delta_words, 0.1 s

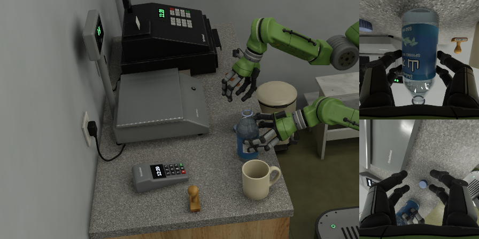R 89 919 1251, -41 91 -8, 79 40 47, 45, tips 18 -31 146, 18 30 146, -18 30 146, -18 -30 146. L 113 941 1056, -94 34 4, -4 0 -100, 67, tips 18 42 147, 18 -41 147, -18 -41 147, -18 41 147. Camera 1031, -7 62 78, 99 11 0

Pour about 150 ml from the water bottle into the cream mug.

R right 0 close 1t500501500i500500500m500500500r500500500 L right 0 close 17t500491499i500515498m500515498r500485498
